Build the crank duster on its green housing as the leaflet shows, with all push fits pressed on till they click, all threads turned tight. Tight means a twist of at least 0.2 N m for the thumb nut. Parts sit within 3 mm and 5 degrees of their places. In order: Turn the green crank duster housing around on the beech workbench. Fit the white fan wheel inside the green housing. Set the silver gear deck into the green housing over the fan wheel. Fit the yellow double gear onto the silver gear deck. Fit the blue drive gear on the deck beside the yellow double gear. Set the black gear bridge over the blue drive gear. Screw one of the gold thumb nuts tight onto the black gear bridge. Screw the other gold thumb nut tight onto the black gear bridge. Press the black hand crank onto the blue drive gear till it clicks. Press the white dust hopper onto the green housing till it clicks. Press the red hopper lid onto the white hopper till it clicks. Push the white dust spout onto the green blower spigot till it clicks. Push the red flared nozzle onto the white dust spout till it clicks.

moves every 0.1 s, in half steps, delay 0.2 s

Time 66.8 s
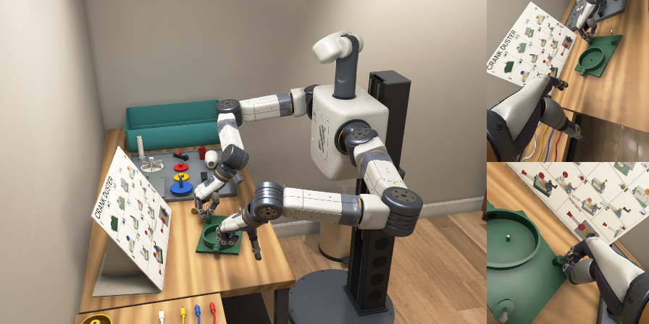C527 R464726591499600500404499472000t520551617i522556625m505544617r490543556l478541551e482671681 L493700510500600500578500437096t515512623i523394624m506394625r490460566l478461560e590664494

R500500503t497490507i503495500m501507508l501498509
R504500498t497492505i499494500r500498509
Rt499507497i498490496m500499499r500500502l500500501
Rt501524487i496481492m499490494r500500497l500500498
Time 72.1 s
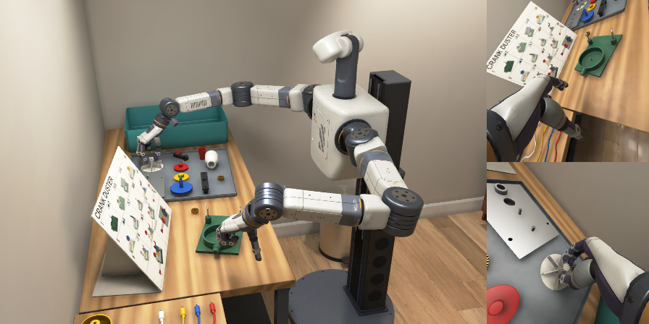C527 R399722693500600500411500454026t515526625i524568626m506568625r491540566l479539560e496670736 L493701509500600500578500437096t515512623i523394624m506394625r490460566l478461560e590663493

Rt500505499i500496499m500497499r499500499l500500499
Rt500503500i500495500m500496500r499500500l499500500
Rt500504500i500495500m500495500l500500501
Ri500496500r500500501l500500501
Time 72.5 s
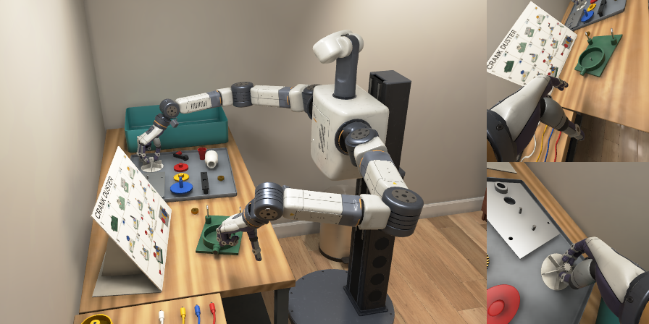C527 R399722693500600500411500454019t515531624i524564625m506565625r490540565l479539559e496670736 L493700509500600500578500437096t515512623i523394624m506394625r490460566l478461560e590663493

Rt500503500i500495500m500496500
Rt500504500i500495500m500495500
Ri500495500
Rt500501500i500498500m500499500
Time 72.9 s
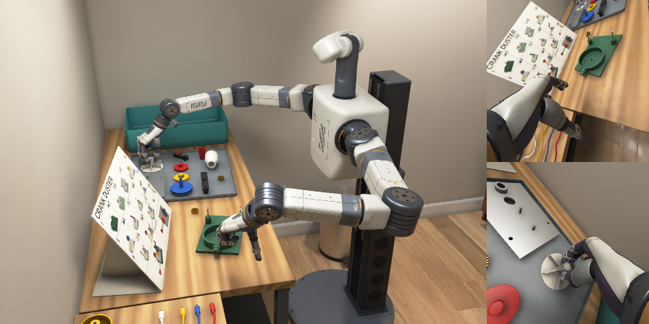C527 R399722693500600500411500454011t515533625i524559626m506560625r490540566l478539560e496670736 L493700509500600500578500437096t515512623i523394624m506394625r490460566l478461560e590663493

Rt500508497i499497498m500498498r500500499l500500499
Rt501514495i498494497m499495497r500500497l501500497
Rt502517494i498493497m499494497
Rt502515495r500500497l501501497
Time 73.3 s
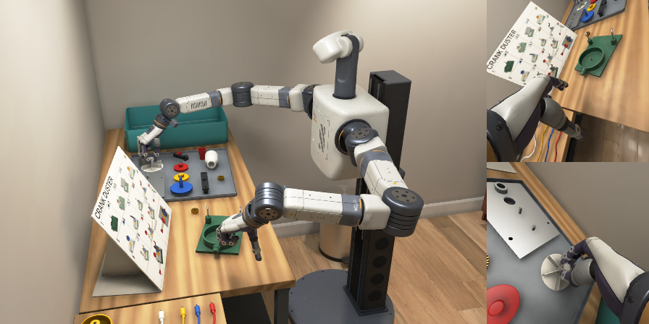C527 R399722693500600500411500454009t515534624i524558625m506559625r490540565l478539559e496670736 L493700509500600500578500437096t515512623i523394624m506394625r490460566l478461560e590663493

Rm500493497r500500497l501500497
Ri499492497l501500498
Rr500500497l500500498
R500498500
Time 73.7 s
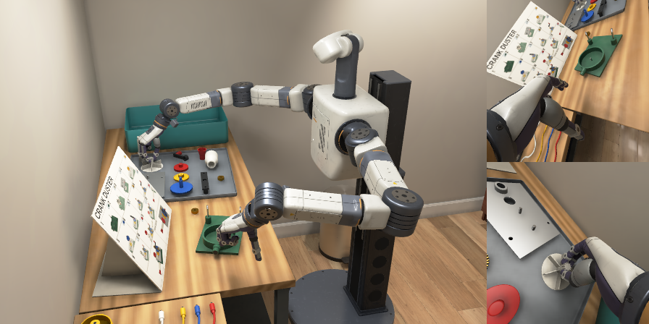C527 R399722693500600500411500454009t515535624i524558625m506559625r490540561l479539555e496670736 L493700509500600500578500437096t515512623i523394624m506394625r490460566l478461560e590663493

R501484499r500501497l500500498
R505466494
R511444483i498493498r500501498l500501498
R520430467
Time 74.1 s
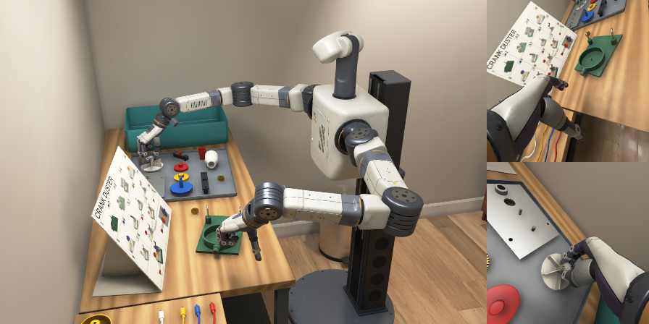C527 R400719693500600500411500454008t515535624i524558625m506559625r490540558l479540553e496668736 L493701509500600500578500437096t515512623i523394624m506394625r490460566l478461560e590663493

R529426448
R537432434500498500500r500501499l500501499e500466503
R545450422e499472499
R551466416e496480493
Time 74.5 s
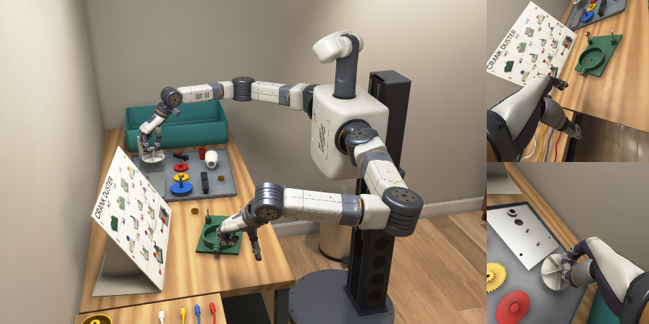C527 R406704682499600500412499453009t515535624i523558625m506559625r490541557l478541552e497662737 L493701509500600500578500437096t515512623i523394624m506394625r490460566l478461560e590664493

R553478410499498499500i499492497r499501499e490484485
R553486408
R553492408500498500500
R553492408500498500500
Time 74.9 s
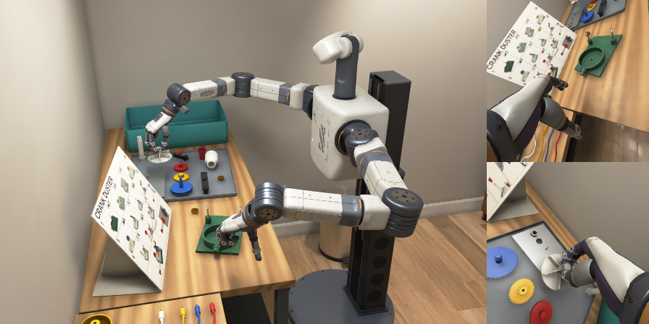C527 R417698663500600500412499453008t515535624i524558625m506559625r490542556l478541551e495659735 L493701509500600500578500437096t515512623i523394624m506394625r490460566l478461560e590664493

R553492408
R553492410499498499500e479484458
R555492409500496500500
R555492409
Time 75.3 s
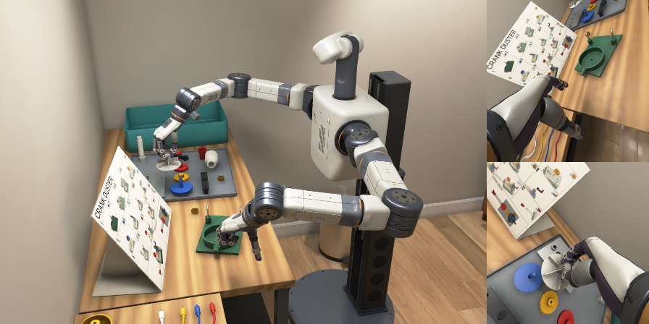C527 R428697644500600499413499451008t515535624i524558625m506559625r490542556l478541551e491657728 L493701509500600500578500437096t515512623i523394624m506394625r490460566l478461560e590664493

R553492408
R552492409499498499500
R553492408e481484436
R553494410500498500500
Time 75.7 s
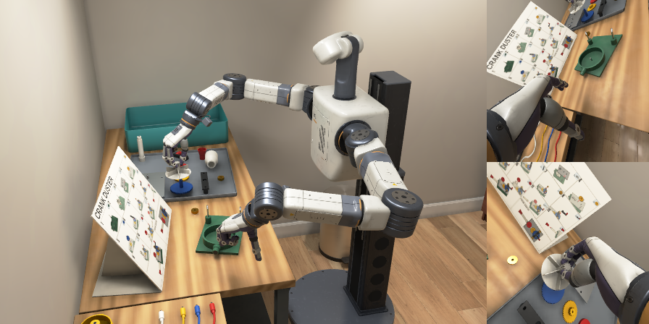C527 R439695624500600499413499450008t515535624i524558625m506559625r490542556l478541551e486655716 L493700509500600500578500437096t515512623i523394624m506394625r490460566l478461560e590664493

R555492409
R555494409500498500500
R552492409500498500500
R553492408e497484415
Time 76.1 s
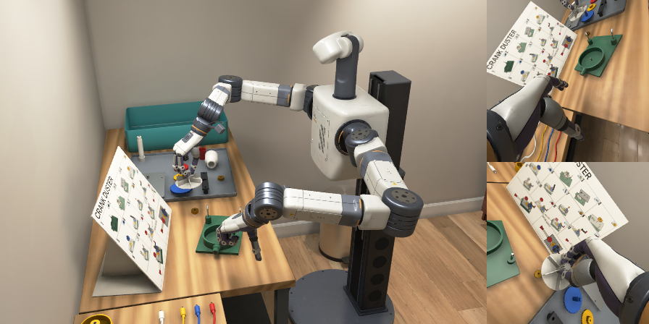C527 R451694604499600499414499449008t515535624i524558625m506559625r490542556l478541551e483652700 L493701509500600500578500437096t515512623i523394624m506394625r490460566l478461560e590664493

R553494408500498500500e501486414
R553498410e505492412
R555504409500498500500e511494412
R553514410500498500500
